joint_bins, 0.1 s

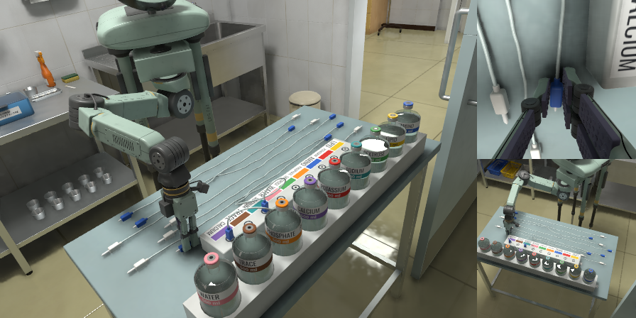R joints 57 109 -95 95 -77 80 -75, 777 -91 22, 10 -4 -99, 92 37 8, 14. Torso joints 584. Base. Camera 1464 -99 666, -82 21 -53, 31 94 -12

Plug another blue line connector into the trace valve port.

130 126 130 127 130 127 124 0 128 128 128 128
